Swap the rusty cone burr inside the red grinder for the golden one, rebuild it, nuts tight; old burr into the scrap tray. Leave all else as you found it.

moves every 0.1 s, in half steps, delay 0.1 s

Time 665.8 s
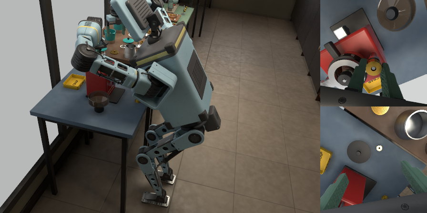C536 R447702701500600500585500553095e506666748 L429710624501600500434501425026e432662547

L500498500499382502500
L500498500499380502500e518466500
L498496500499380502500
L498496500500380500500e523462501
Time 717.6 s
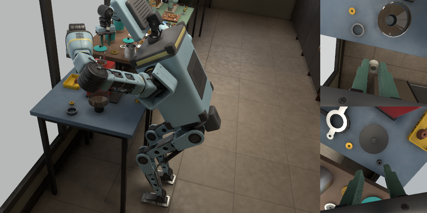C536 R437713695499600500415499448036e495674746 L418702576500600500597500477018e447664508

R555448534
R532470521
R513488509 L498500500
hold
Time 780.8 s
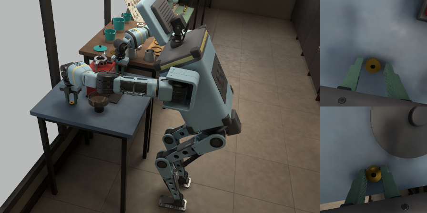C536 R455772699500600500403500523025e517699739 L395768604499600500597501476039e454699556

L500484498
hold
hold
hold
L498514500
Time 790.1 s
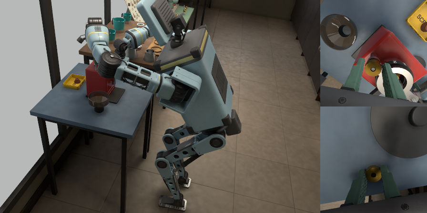C536 R455772699500600500403500523025e517699739 L429711624500600500447500585033e458674555

L500498500502380501500
L500500500500380502500e503490497
L500500498500382500500
L500498500500382500500e506486499
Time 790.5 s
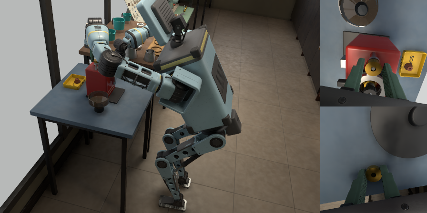C536 R455772699500600500403500523025e517698739 L429711624500600500401500512033e458672555

L500500500500380502500
L500500500500380502500e506484499
L500498500502380500500
L500498500502380500500
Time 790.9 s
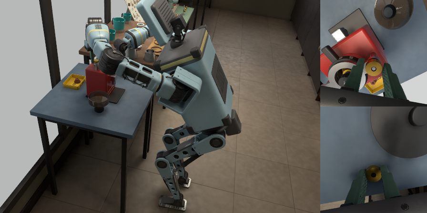C536 R455772699500600500403500523025e517699739 L429711624500600500429500430033e459669554

L500500500500380500500e506484501
L500500500500382502500
L500500500500382502500e508482498
L500500498500380500500
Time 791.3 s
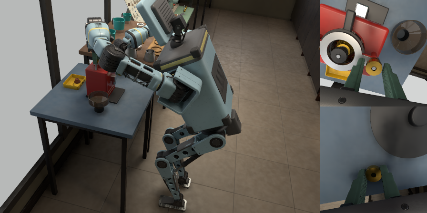C536 R455772699500600500403500523025e517699739 L429711624500600500510500400033e461666554

L500498500500380500500e509482502
L500500500500380502500
L500500500500392502467e508482500
L500500500502472500500
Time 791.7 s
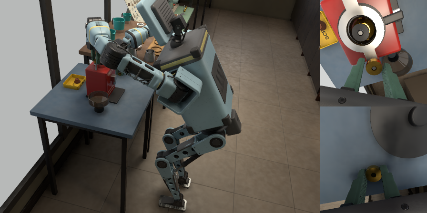C536 R455772699500600500403500523025e517699739 L429711624500600500584500445033e462662555

L500498500500562500500
L500502500500608498500e494516499
L500500500500618498500
L500500500500620500500
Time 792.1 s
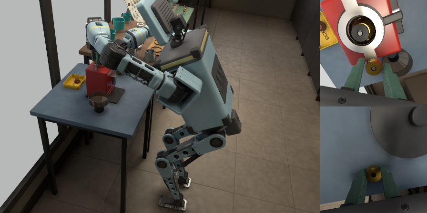C536 R455773699500600500403500523025e517699739 L429711624500600500552500415033e461665555

L500500500500620500500e494514499
L500500500498618500500
L500500500498620500500
L500500500500620498500e494514501
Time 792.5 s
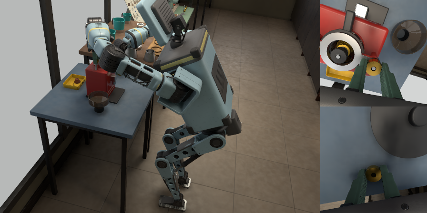C536 R455772699500600500403500523025e517699739 L429711624500600500466500406024e459669554

L500500500500620498500
L500500500498620499500
L500500500498620499500e497510505
L500500500500618500500
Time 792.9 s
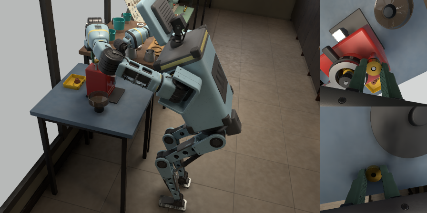C536 R455772699500600500403500523025e517699739 L429711624500600500405500469024e458671555

L500500500500618500500
L500500500500620498500e497510503
L500500500500620498500
L500500500498620499500e499508502
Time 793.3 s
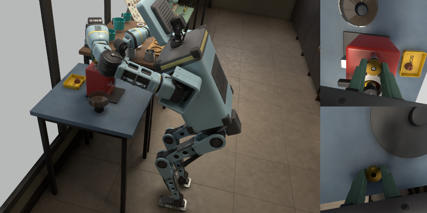C536 R455772699500600500403500523025e517699739 L429711624500600500416500555024e458674555

L500500500498620499500
L500500500500620498500e499506502
L500500500500618498500
L500500502498618500500
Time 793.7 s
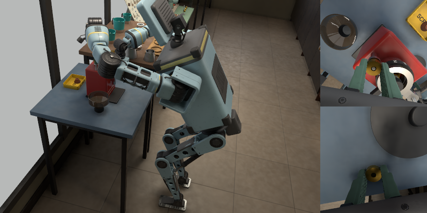C536 R455773699500600500403500523025e517699739 L429711624500600500490500600024e457676555

L500500502500618500500e498508500
L500500502500618500500
L500500502498614500500
L500500502498576500500
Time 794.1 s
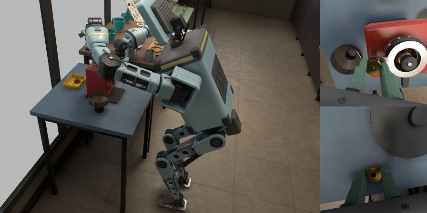C536 R455772699500600500403500523025e517699739 L429711623500600501571500571024e456678555

L500500502500530500500
hold
hold
L500500502500450500510e505480497
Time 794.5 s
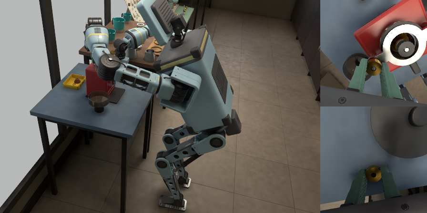C536 R455772699500600500403500523025e517699739 L429711623500600500585500552024e456679555

L500500502500400500509
L500500500500380500500e504484499
L500502500500382500500
L498500499500382502500e503488497
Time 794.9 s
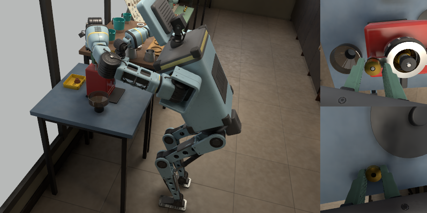C536 R455772699500600500403500523025e517699739 L429711624500600500531500595033e457675555

L500500498500380502500
L500498500500380502500e504488499
L500500500500380500500
L500500500500382500500e504486501
